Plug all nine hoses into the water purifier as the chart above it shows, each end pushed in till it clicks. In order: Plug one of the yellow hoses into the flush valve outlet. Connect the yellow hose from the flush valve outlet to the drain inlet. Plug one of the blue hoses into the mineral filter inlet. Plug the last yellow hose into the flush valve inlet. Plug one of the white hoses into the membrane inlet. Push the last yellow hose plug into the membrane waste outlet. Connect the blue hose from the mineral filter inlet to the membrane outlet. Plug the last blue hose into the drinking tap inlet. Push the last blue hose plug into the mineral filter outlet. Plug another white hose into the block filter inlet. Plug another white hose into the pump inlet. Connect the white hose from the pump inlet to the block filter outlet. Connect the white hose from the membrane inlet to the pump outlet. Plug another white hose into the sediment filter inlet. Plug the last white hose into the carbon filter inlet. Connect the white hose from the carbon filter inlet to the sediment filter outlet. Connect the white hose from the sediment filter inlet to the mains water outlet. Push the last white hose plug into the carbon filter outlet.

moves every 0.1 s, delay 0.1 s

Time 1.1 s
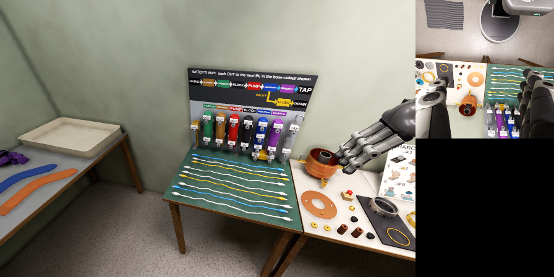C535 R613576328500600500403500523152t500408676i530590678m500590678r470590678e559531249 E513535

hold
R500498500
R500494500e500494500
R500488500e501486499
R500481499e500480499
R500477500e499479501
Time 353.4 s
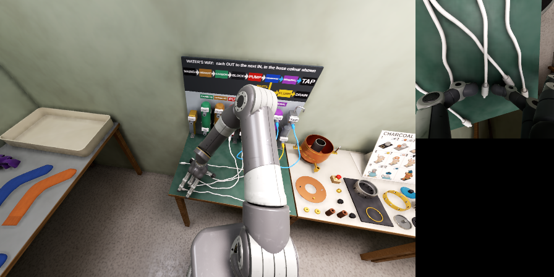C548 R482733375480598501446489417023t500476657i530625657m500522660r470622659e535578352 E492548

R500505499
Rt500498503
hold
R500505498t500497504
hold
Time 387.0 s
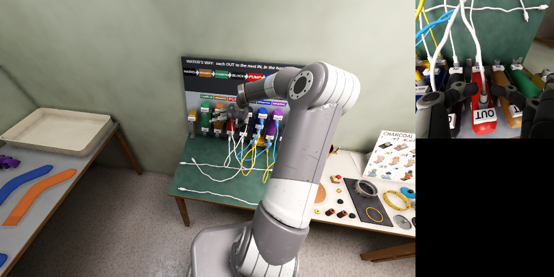C548 R535669432489594533403483517023t500476658i530625657m500522660r470615665e559551327 E492548

R500489495500499500500r500506495
R498479490500496500500
R492477491499490500500i500503497
R485482496498484499500r500505496
R478491499498482499500r500505496
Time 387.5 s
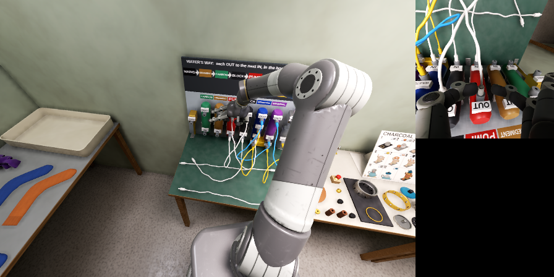C548 R533662429487594532402483509024t500475658i530623659m500523660r470619662e560548323 E492548

R473497497498482500500r500505496
R471503495498482500500r500503497
R471508495499482499500
R470513494499482499500
R470517492499482499500
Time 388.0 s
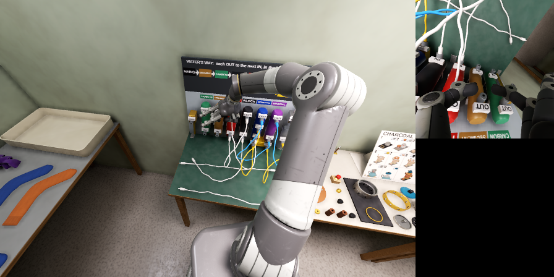C548 R519661426479595523404485475024t500475658i530622659m500523660r470624658e561552327 E492548

R470521492499482499500
R471524491499482499500
R472525491499483499500
R472526490499482499500
R472527490499482499500
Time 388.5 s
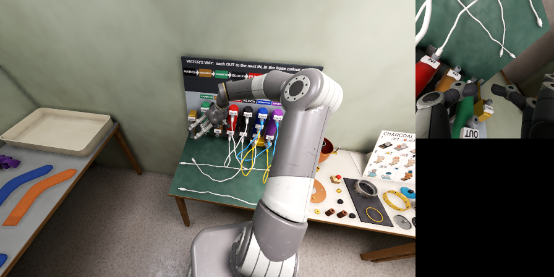C548 R503673421475596513418486445024t500475658i530622659m500523660r470625657e560559335 E492548

R472528490500482499500
R473529490500482499500
R473529490500483498500
R472529490500483498500
R472529490500482499500
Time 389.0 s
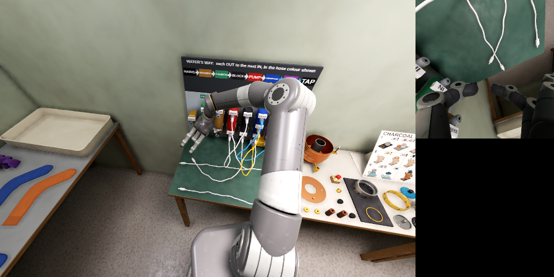C548 R487689416475597503441487420024t500475658i530622659m500523660r470625657e554570345 E492548

R473529489500482499500
R473529490500482498500
R472529490500482498500
R472529490501483499500
R473529490501483499500
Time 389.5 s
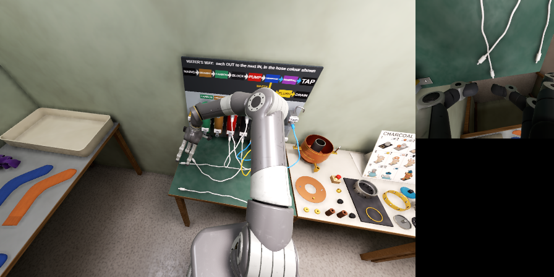C548 R472705410479597494472488405024t500475658i530622659m500523660r470625657e544584354 E492548

R474528490501483499500
R480522492501487499500
R487514495501492499500
R494506498500496500500
R497502499500498500500
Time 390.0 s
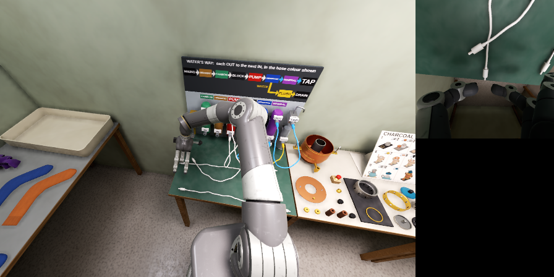C548 R460718405483598490499489401024t500475658i530622659m500523660r470625657e533594359 E492548

hold
hold
R500500500
hold
hold
hold
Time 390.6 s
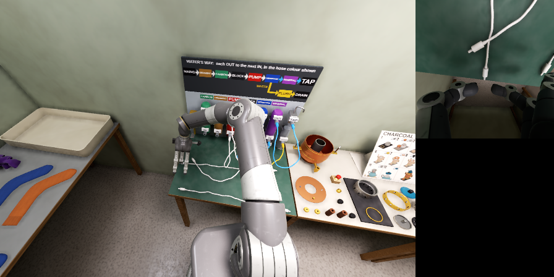C548 R459719405483598490500489401024t500475658i530622659m500523660r470625657e532595359 E492548

R503510497500501500500
R505520495500503500500
R505524495
R504523496
R502521497500501500500
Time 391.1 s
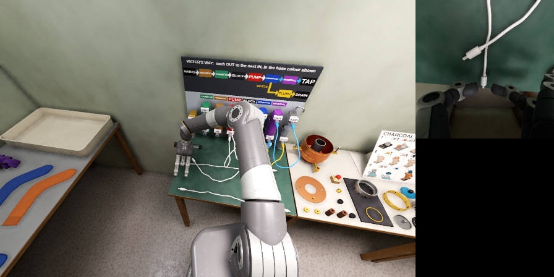C548 R461727403483598490498489401024t500475658i530622659m500523660r470625657e533598360 E492548

R501516500
R500512501
R500510500
R500507499
hold
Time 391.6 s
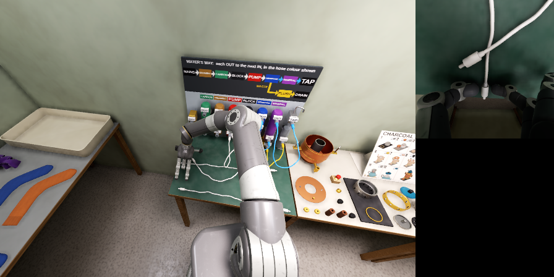C548 R461734404483598491497490401023t500477656i530622659m500523660r470625657e531604361 E492548

Rt500498503
hold
Rt500497504
hold
Rt500501503i500502498m500496500
Rt500502502m500495500
Rt500503502m500495500
Rm500495500
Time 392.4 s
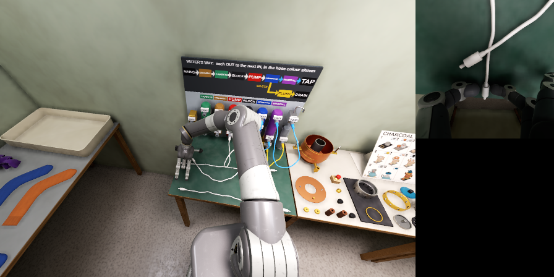C548 R461734404483598491497491400018t500478656i530622660m500520660r470625657e531603361 E492548

Rt500502502m500495500
Rt500502502m500495500
Rt500497502m500499500
Rt500504498i500501499m500489493r500497503
Rt500512494i500498502m500478485r500493506
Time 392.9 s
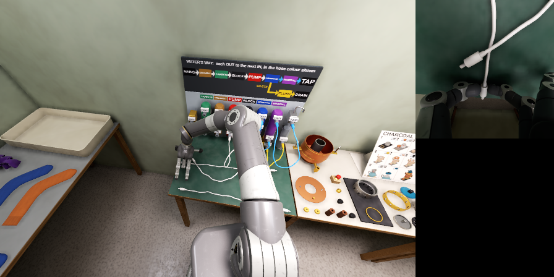C548 R461734404483598491497491400011t500480656i530621660m500515660r470625657e531603361 E492548

Rt500518490i500494505m500472479r500493506
Rt500517491i500492506m500474482r500492506
R501501497t500518491i500492506m500473482r500492506
R501496497i500494505r500492506
R501489499i500493504r500492505
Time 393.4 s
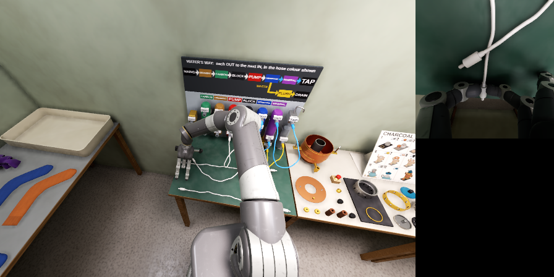C548 R461734403483598491497490401006t500482655i530613667m500511658r470615665e532603361 E492548

R500484500t500515492m500476485r500492505
R500485500t500512494i500495503m500481489r500492505
R500489500t500508496m500486492r500492505
R500494500t500507497i500504498m500488494r500492505
Ri500506496r500496502
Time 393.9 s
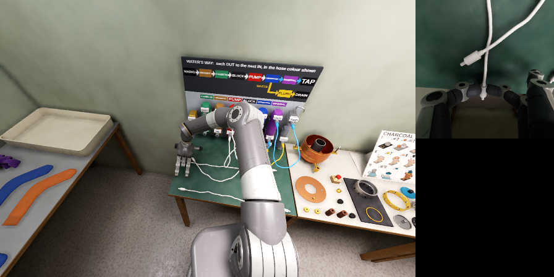C548 R462728403483598490497489401006t500482656i530601675m500512659r470603673e533599360 E492548

hold
hold
Rt500508496i500512492m500487493r500515491
Ri500515489r500519488
Ri500513490r500518488
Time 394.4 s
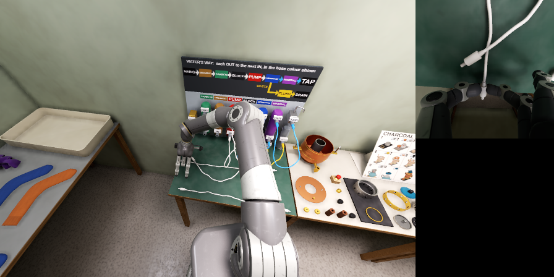C548 R461727403483598490497489401007t500482657i530609670m500512660r470602674e533599360 E492548

Ri500507494r500514489
Ri500507494r500511491
Ri500507494
Ri500507494
hold
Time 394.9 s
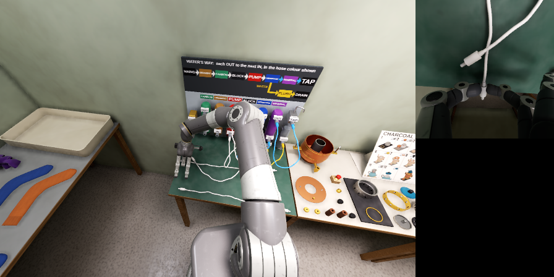C548 R461727403483598490497489401007t500482657i530622659m500512660r470625657e533599360 E492548

hold
R498488507500502500500e501497499
R496475515500505499500e499493498
R494464522500507498500
R493458525500508498500
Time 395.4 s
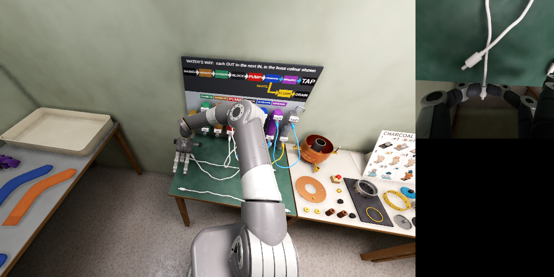C548 R460720407483598491492489401007t500482657i530625657m500512660r470625657e533597359 E492548

R493452523500509499500
R495450518500510499500
R496448511500511499500
R496448504500512499500
R497448499500512499500
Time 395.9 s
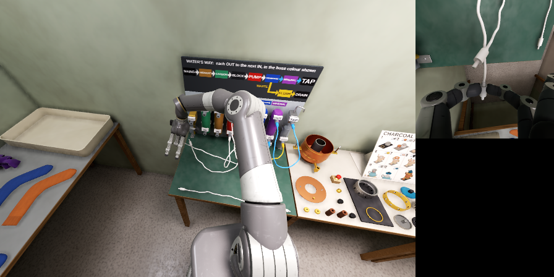C548 R457693417483598494473490404007t500482657i530625657m500512660r470624657e529585355 E492548

R499447496500512500500
R500447495499512500500
R499447494499512500500
R498447494500512499500
R499447494500512499500
